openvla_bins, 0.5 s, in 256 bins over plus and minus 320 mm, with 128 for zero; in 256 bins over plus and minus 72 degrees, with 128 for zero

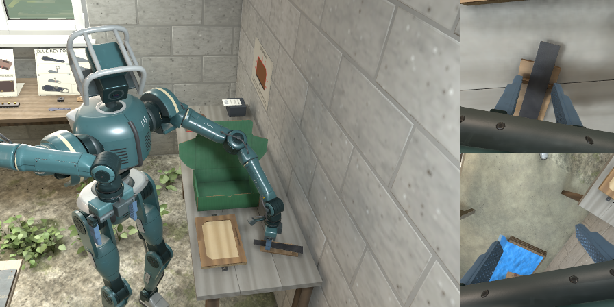R -312 201 1075, -6 80 59, 61 -44 66, 110. L 160 375 1661, -6 80 60, 13 -58 80, 44. Base. Camera 2064, 6 -80 -59

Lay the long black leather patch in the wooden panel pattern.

128 128 128 128 128 128 255 128 128 128 128 128 128 54 128 128 128
